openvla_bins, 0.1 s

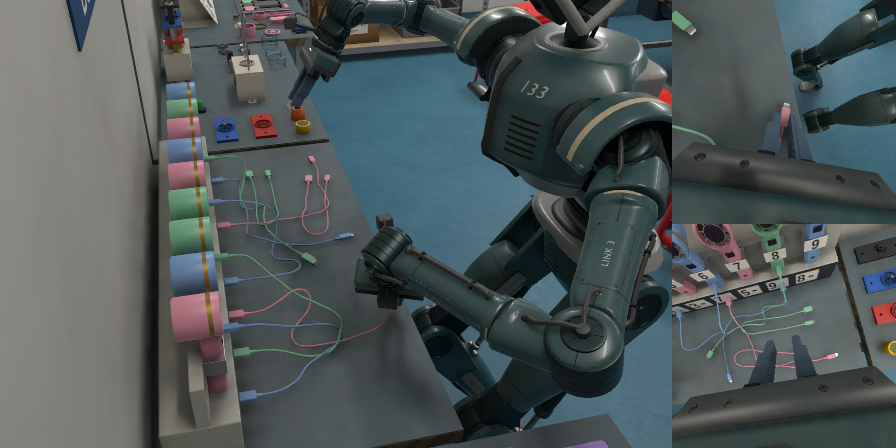R -85 -266 1382, -50 77 40, -22 -56 80, 23. L 98 128 1133, 11 41 90, 98 10 -16, 11. Base. Camera 791, -1 -82 -57

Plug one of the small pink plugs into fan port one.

128 128 128 128 128 128 54 125 120 118 128 110 116 1 128 128 128
